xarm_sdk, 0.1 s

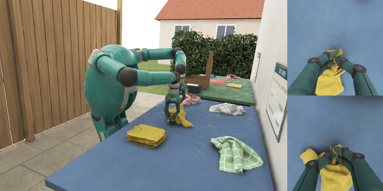R 472 -120 875, 1 0 -100, -99 -12 -1, 0, tips 0 -6 146, 12 6 147, -12 6 147. L 445 98 900, 2 1 -100, 90 44 2, 0, tips 0 7 146, 12 -4 148, -12 -6 145. Base. Camera 794 -1176 1290, -42 87 -26, 89 45 4
right.set_servo_cartesian([471.8, -120.1, 874.9, -179.4, 0.0, -83.2])
right.set_gripper_position(0)
right.move_thumb(0.0, -5.7, 146.4)
right.move_index(11.5, 6.3, 147.0)
right.move_middle(-11.5, 5.9, 147.2)
left.set_servo_cartesian([444.5, 97.7, 899.5, 178.7, -0.1, 116.3])
left.set_gripper_position(0)
left.move_thumb(0.0, 7.2, 145.7)
left.move_index(11.5, -3.9, 147.7)
left.move_middle(-11.5, -6.3, 145.1)
base.move(0.0, 0.0, 0.0)

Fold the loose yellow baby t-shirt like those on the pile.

right.set_servo_cartesian([470.7, -121.1, 906.9, -179.9, 0.1, -84.2])
right.move_thumb(0.0, 21.3, 129.9)
right.move_index(11.5, -13.6, 136.4)
right.move_middle(-11.5, -14.9, 136.6)
left.set_servo_cartesian([448.5, 109.7, 923.5, 179.0, -0.7, 109.8])
left.move_thumb(0.0, -17.9, 130.4)
left.move_index(11.5, 18.1, 135.8)
left.move_middle(-11.5, 8.8, 137.8)
base.move(0.0, -0.1, 0.0)
